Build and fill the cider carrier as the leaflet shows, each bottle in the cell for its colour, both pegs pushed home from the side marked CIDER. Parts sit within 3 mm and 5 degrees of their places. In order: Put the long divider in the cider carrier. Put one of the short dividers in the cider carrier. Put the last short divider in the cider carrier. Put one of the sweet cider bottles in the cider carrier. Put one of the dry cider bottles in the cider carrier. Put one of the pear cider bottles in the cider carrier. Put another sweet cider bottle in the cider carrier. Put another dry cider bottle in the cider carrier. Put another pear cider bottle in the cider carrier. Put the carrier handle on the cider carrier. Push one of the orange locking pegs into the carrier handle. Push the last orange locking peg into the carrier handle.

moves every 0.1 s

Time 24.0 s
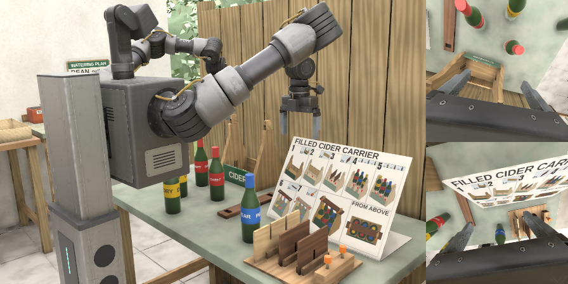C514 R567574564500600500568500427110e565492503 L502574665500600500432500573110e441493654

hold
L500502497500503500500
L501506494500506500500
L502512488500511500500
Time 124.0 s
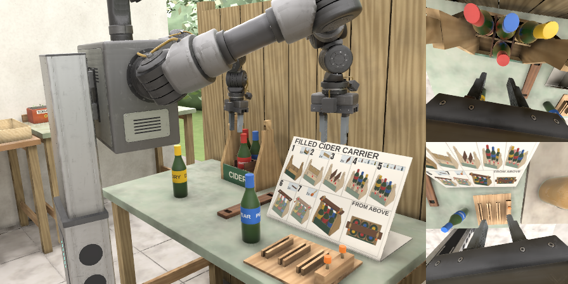C514 R578566508501600499579499439042e558481453 L517588660494600497554501416049e466496667

L441501472494510509500
L440502471494510510505e476496513
L440502470494510511500e480497510
L439501470495510511504e481498509
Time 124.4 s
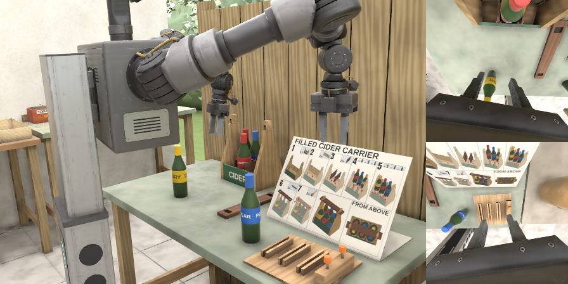C514 R578566508501600499579499439042e558481453 L495589650481598491543501410058e457495673

L439501471495511511500e483498508
L440501472495511510500e487492504
L439502472495510511500e491493502
L442501473496509511500e494499502
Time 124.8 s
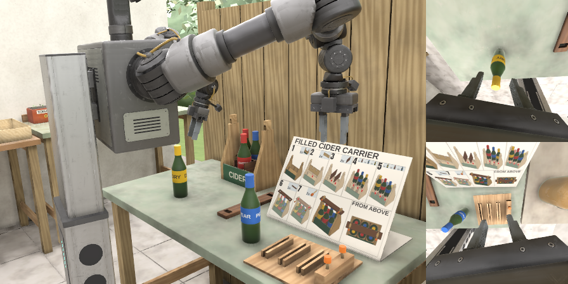C514 R578566508501600499579499439042e558481453 L472589640467594490530501405058e451493675

L450501476497508510500e496502503
L462500482498507507500
L478501490
hold
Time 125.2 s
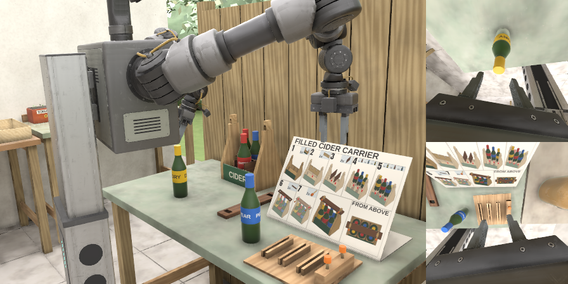C514 R578566508501600499579499439042e558481453 L459589634459591492522501402058e450494676

L498501499499500501500
L500500500
L500500500
hold
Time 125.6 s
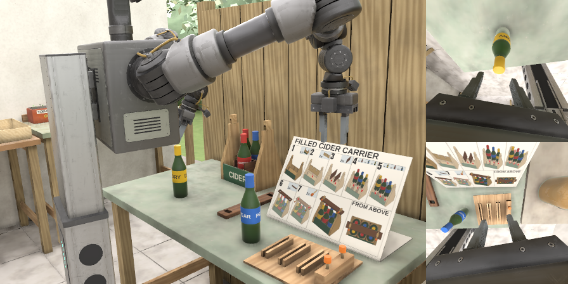C514 R578566508501600499579499439042e558481453 L459589634458590491522500402058e450494676

hold
L500507499
L500515499
L500522499
L500523500
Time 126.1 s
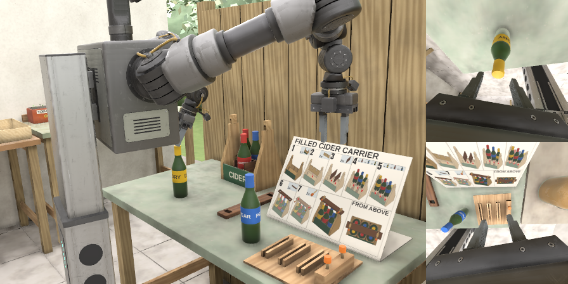C514 R578566508501600499579499439042e558481453 L459594634458590491522500402058e451497676

L500523500
L500520500
L500513500
hold
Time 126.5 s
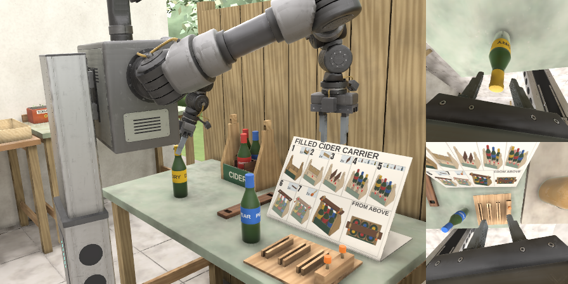C514 R578566508501600499579499439042e558481453 L459602634458590491522500402058e454503676

hold
L500499500500500499460
L500499500500500499460
L500500500500500500460
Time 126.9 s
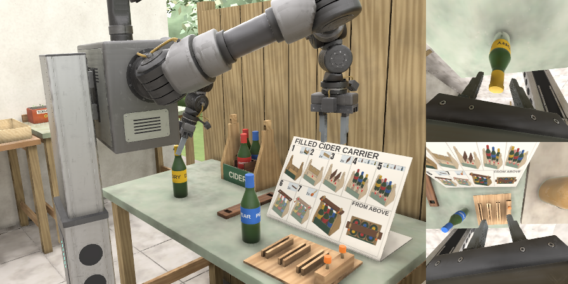C514 R578566508501600499579499439042e558481453 L459602634459591491522500402054e453503676

L500500499500500500460
L500500499500500500460
hold
L500500500500500500500
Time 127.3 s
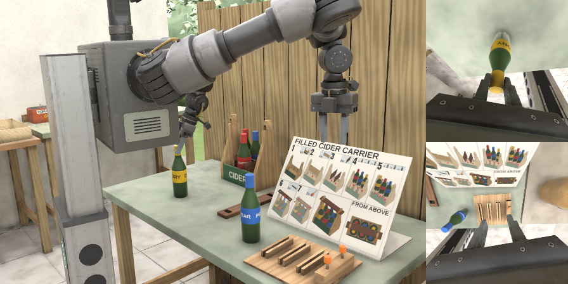C514 R578566508501600499579499439042e558481453 L459602634459591491522500402028e453504676

hold
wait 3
L500490500
L502481501500502500500
L509477506500508500500e505478494
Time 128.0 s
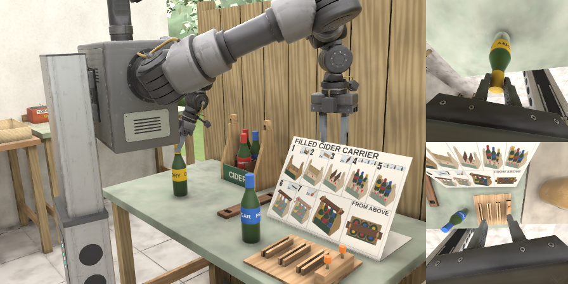C514 R578566508501600499579499439042e558481453 L459599634459591491522500402028e453502676

L516479511500514500500
L522483515501518500500
L524484517501520500500
L524485518500520500500
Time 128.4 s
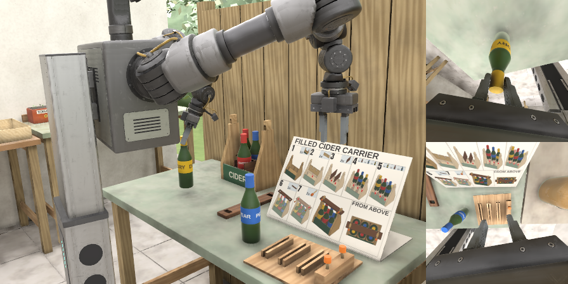C514 R578566508501600499579499439042e558481453 L465593638458591499504501400028e458494672

L524485518500520500500e518479483
L524485517500520500500e519476480
L524485517501520499500e517476480
L525485517500520499500e513481483
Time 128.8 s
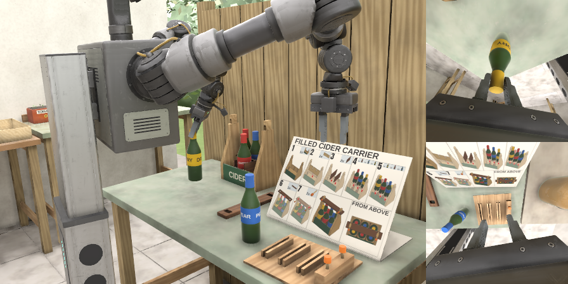C514 R578566508501600499579499439042e558481453 L476587645459591511474500403028e465487665

L525485518500520500500e512485485
L525485518500521500500e511487485
L525485518501521500500e510487486
L525486518501520499500e508488487
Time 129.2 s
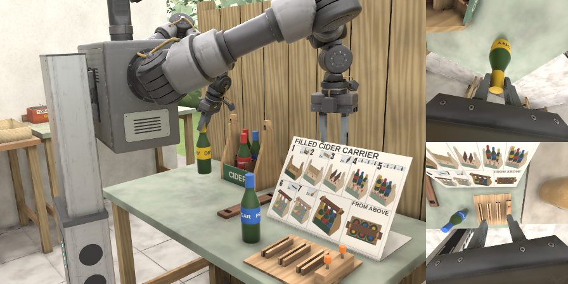C514 R578567508501600499579499439042e558481453 L485583652464591522449500414028e469481659

L526485519500520499500e507488488
L526485519500520500500
L526484520500521500500
L527485521501521500500
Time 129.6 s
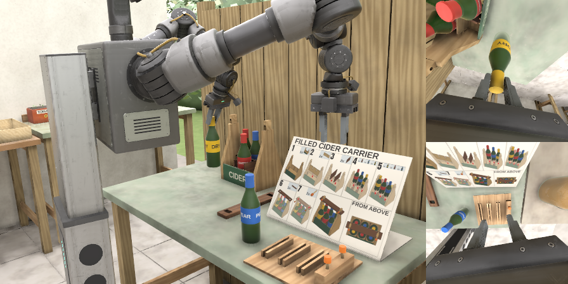C514 R578566508501600499579499439042e558481453 L496577659471591530428500431028e471477655

L527485522501520499500
L528487522500520499500
L528489523500519499500
L523493520500517500500
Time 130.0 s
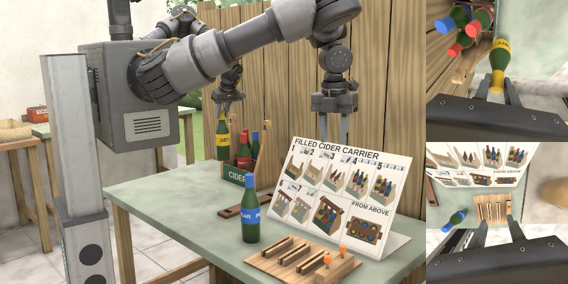C514 R578566508501600499579499439042e558481453 L507573668480591537412500452028e471475653

L518496516501513500500
L510498508501508500500
hold
L500498499
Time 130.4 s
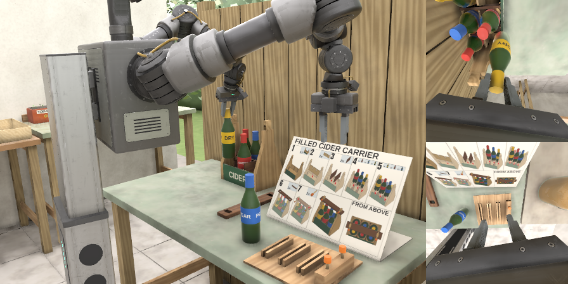C514 R578567508501600499579499439042e558481453 L512573672485591540407501464028e472475653

hold
hold
hold
L505499507
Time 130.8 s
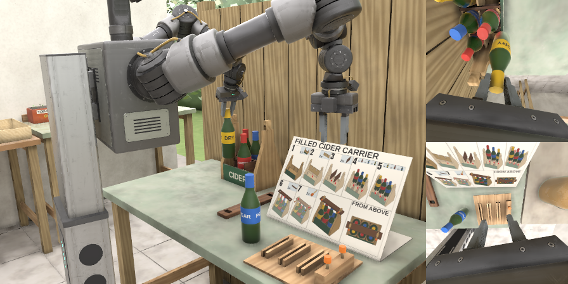C514 R578566508501600499579499439042e558481453 L512573672485591540407501463028e472475653

L510499515
L514500521
L514501521500500500500
L510504514
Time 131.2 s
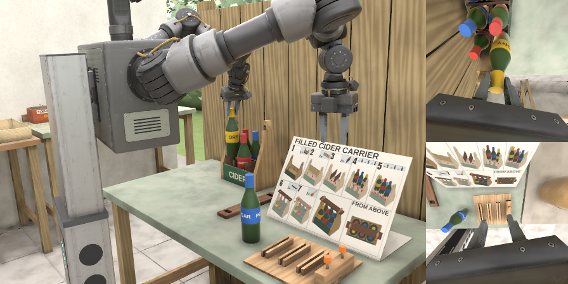C514 R578566508501600499579499439042e558481453 L517574680485591539407500463028e475478652

L504507507
L500510500500500500500e502512505
L499511499e501514507
L500515499e501518508
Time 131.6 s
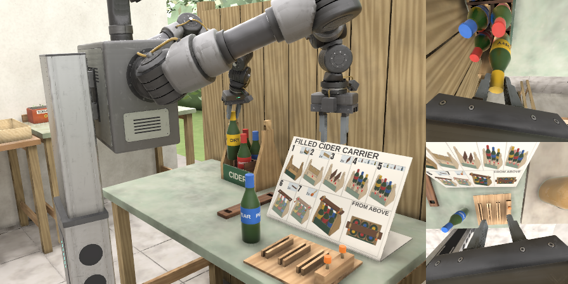C514 R578566508501600499579499439042e558481453 L518578680485591539407500463028e476483654

L500520500
L500524499
L499525499
L499527498
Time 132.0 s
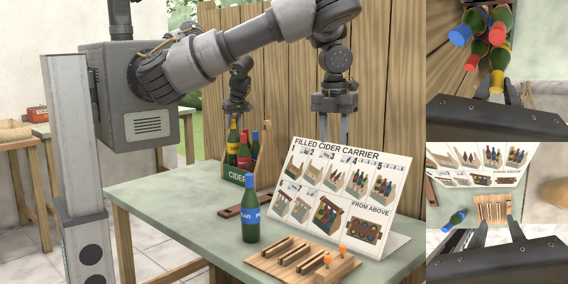C514 R578566508501600499579499439042e558481453 L518588681485591539407500463028e477490655

L499526499
L500525499
L500523499e502524505
L500518499e501522505
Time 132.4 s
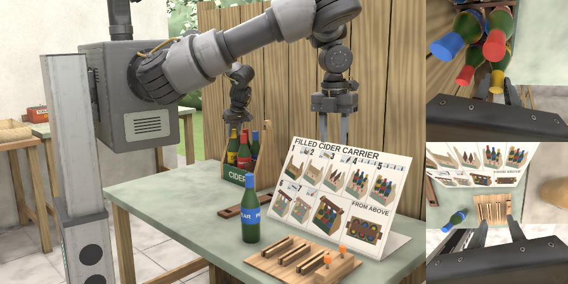C514 R578566508501600499579499439042e558481453 L518597681485591539407500463028e479498656

L499511499e500513503
L499504500e501504500
Le500500500
hold
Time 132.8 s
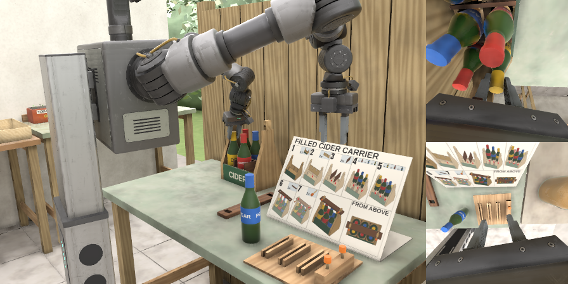C514 R578566508501600499579499439042e558481453 L518600680485590540407500463028e479502657

hold
hold
L500499500500500500500
hold
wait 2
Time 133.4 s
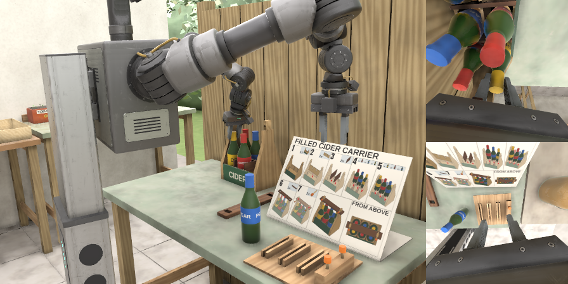C514 R578567508501600499579499439042e558481453 L518600680484590540407500463028e479501657

L500498499
hold
hold
L500498500
L500500500500500500514
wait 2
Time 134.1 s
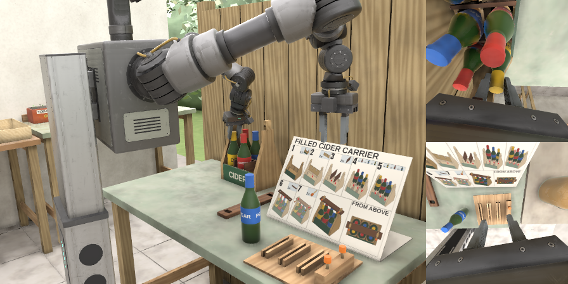C514 R578566508501600499579499439042e558481453 L518600680484590540407500463028e480501656

hold
hold
hold
L499497500
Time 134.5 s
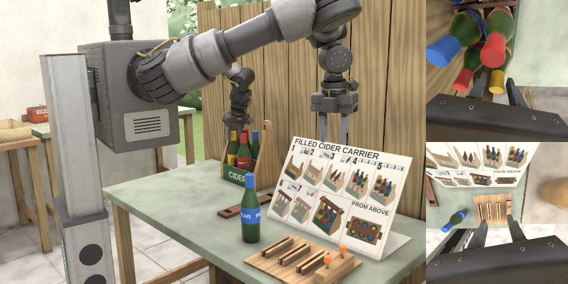C514 R578566508501600499579499439042e558481453 L518600680484590540407500463042e480501656

L499487500
L499477497499500500500
L500471486497500499500
L502472472495501498500
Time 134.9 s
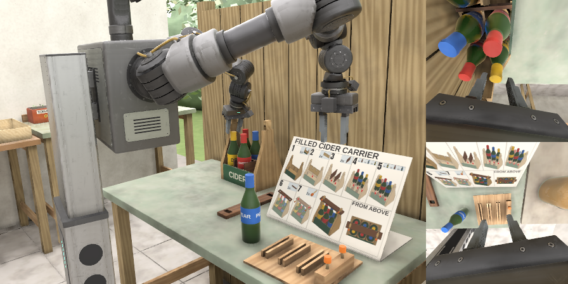C514 R578566508501600499579499439042e558481453 L518592677485591538407500463042e478496657

L503482455493501497500
L505494443491502496500
L505501436490502496500
L505502437490502496503
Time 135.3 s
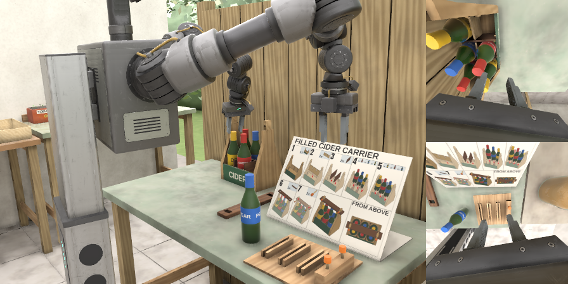C514 R578566508501600499579499439042e558481453 L519589656491596528406501466042e477491657

L505502436489502497500
L505502436489501497506
L505502435489501497500
L504501435489502496500e510501490
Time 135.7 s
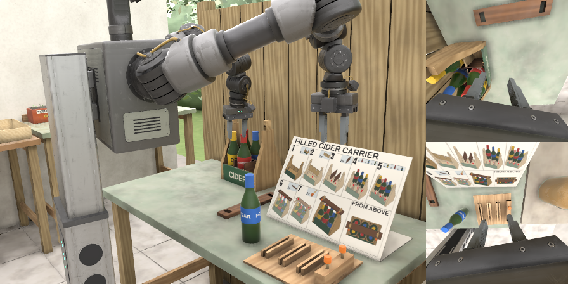C514 R578566508501600499579499439042e558481453 L520589635495599516406500467048e479492654

L504501435489502496500
L504501437489502496505
L505501435489502497500
L505501436489502497500
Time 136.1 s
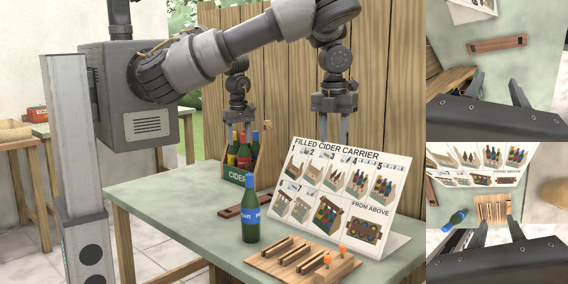C514 R578566508501600499579499439042e558481453 L521589607500600501405500470053e484494649

L505500435489502497500
L504501436489502496505
L504500437489502496500
L504500437489502497500
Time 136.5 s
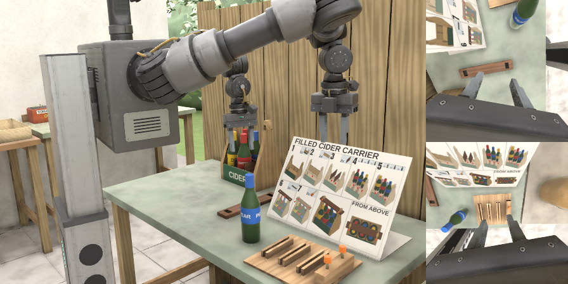C514 R578566508501600499579499439042e558481453 L522590583504599486404500473058e490498642

L505500437489502497500e517510476
L505500435489502497500e517511475
L504500436490502497500
L504499437489502497500
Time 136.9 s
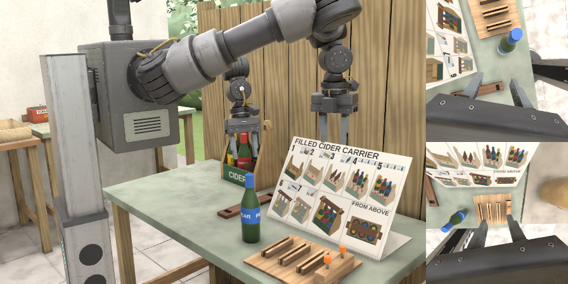C514 R578566508501600499579499439042e558481453 L523590558507596473403500475058e496502632

L504500437489502497500
L504499440489501497500
L503500449491501497500
L503499461493501497500
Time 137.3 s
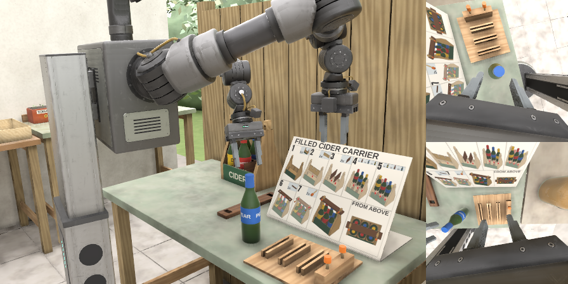C514 R578566508501600499579499439042e558481453 L524590536509591461403500477058e501509622

L502500478
hold
hold
hold
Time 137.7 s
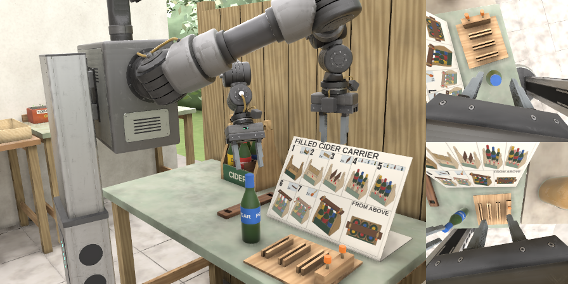C514 R578566508501600499579499439042e558481453 L524590532510590459403500478058e503511619

hold
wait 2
L499500501
hold
hold
